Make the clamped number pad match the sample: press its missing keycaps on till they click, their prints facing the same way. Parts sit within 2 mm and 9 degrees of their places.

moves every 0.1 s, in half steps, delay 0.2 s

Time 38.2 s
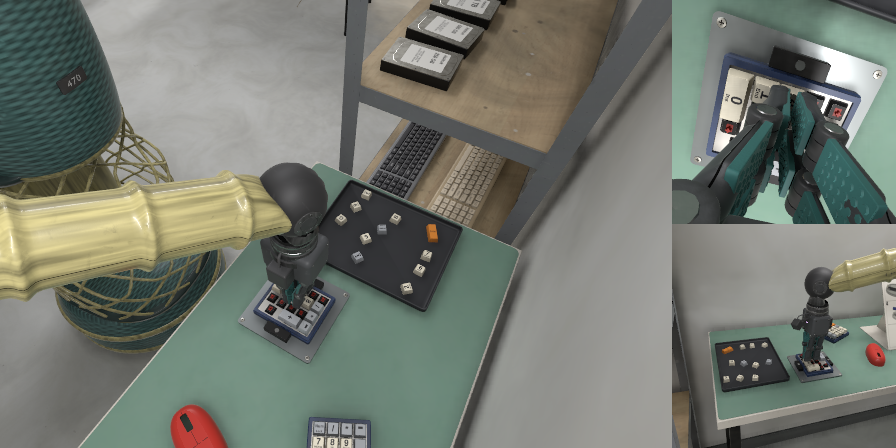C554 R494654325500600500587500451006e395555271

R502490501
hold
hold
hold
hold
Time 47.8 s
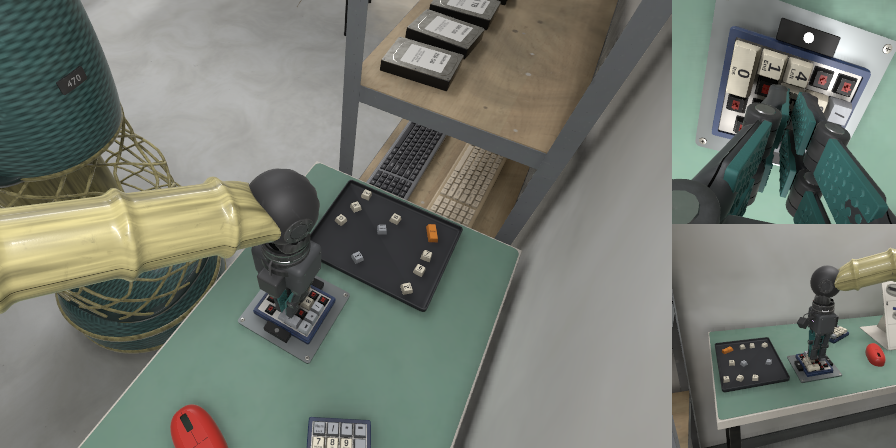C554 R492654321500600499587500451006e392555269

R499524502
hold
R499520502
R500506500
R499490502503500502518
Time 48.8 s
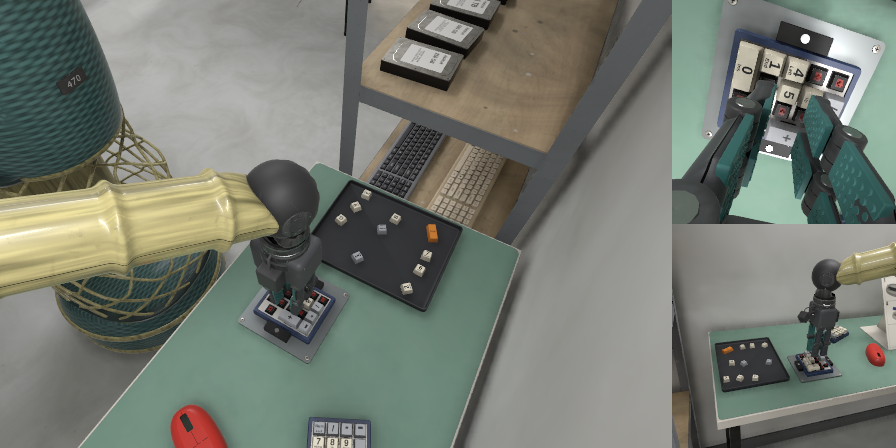C554 R492649321500600500587500451024e390554269

hold
hold
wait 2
R512490511498510499500
R524478525498522499500
R538474543500532500500
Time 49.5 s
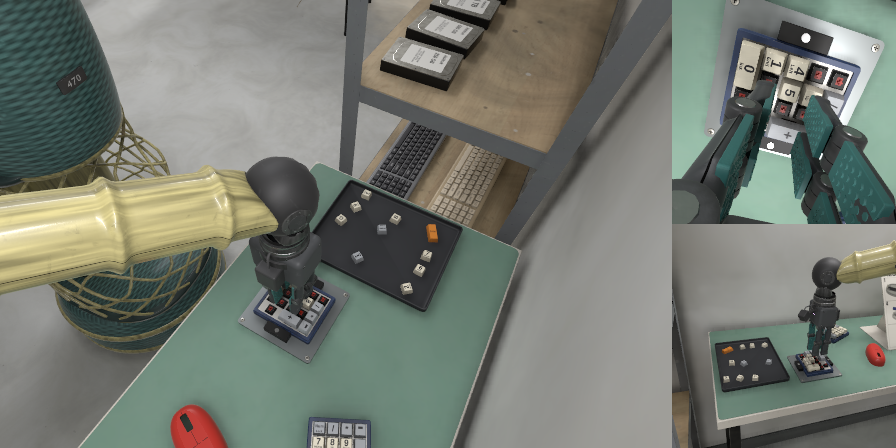C554 R492648321500600500587500451024e390553269

R547480555500540500500
R557488565500544500500
R562496571500544500500
R565504573498544499500
R565510573498544499500
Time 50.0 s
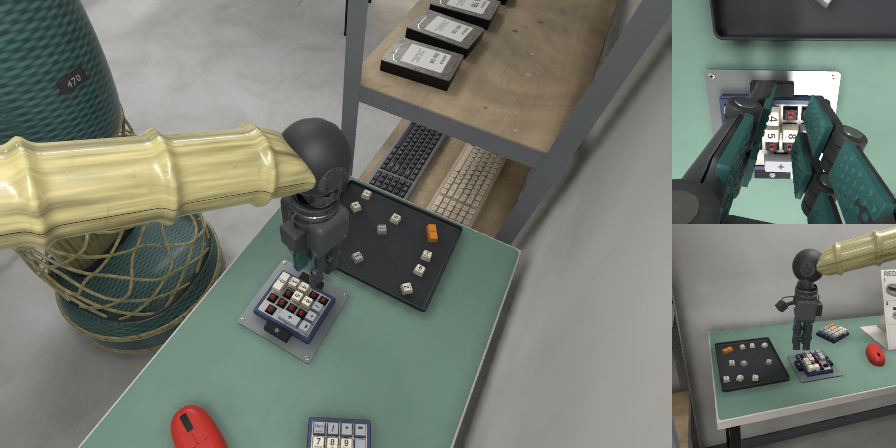C554 R502643333500600500567500426024e402548279

R564518572501546498500
R562522571501546498500
R555528563500544497500
R547532555500542497500
R534532538501534498500
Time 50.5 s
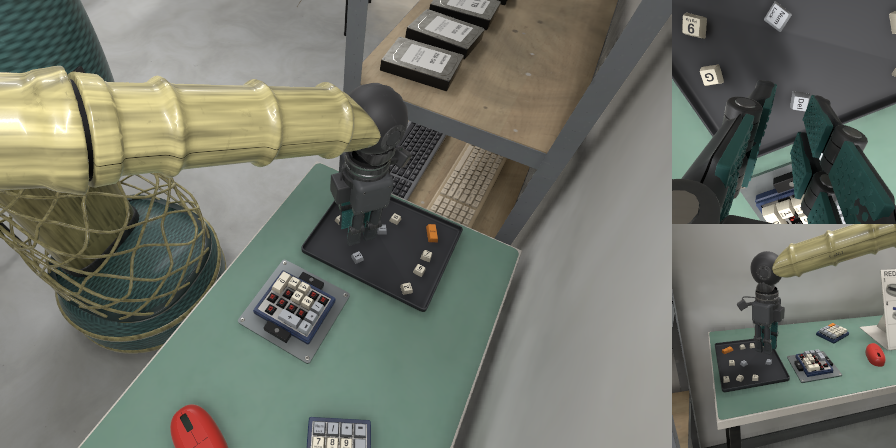C554 R520647353499600500529500404024e423548297

R522528524500524500500
R509516512500514500500
hold
R498498499
hold
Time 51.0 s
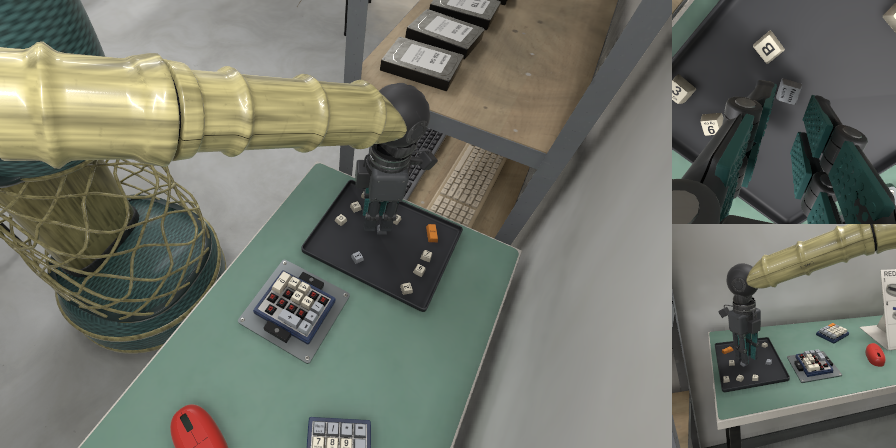C554 R529654362499600500501500400024e433551308

R500502500
R500512500500498497500
R498524499
R498524499
R500518500
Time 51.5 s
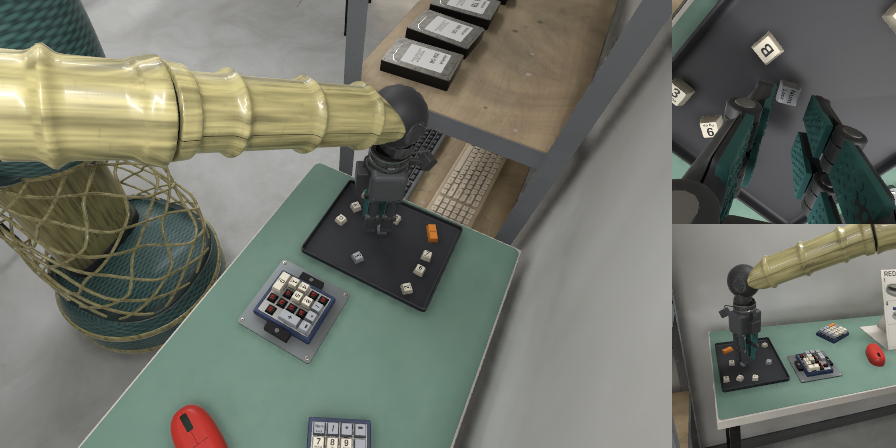C554 R529655362500600500502500400024e433551307

R499510502
R500506500
R500504500
hold
R500500500500500500476
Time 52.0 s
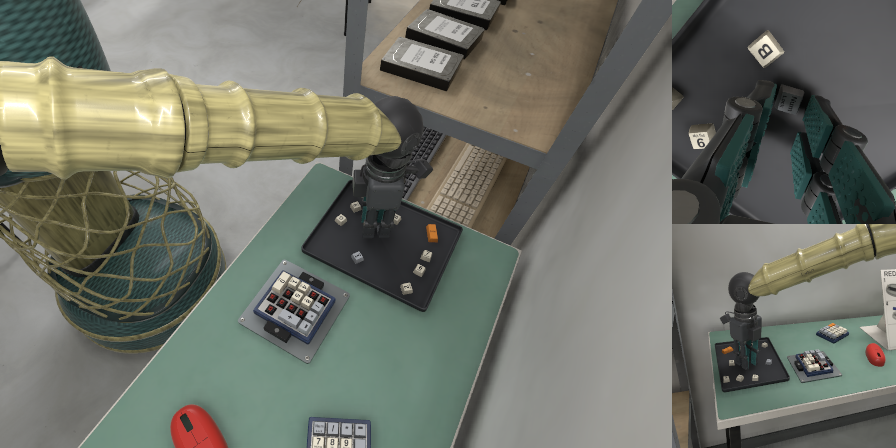C554 R528660362501600500502500400024e433553307

hold
hold
hold
hold
R499492502
R499482502
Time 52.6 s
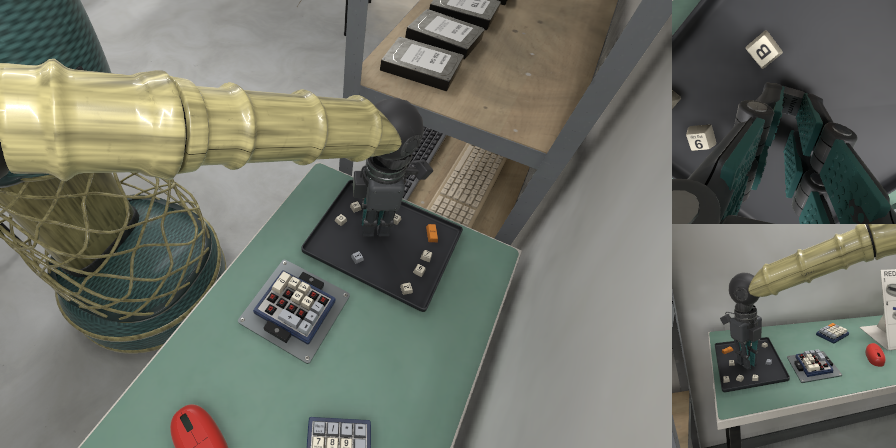C554 R528660362501600500502500400014e434554307

R500470500
R500464500
R500474500
hold
hold
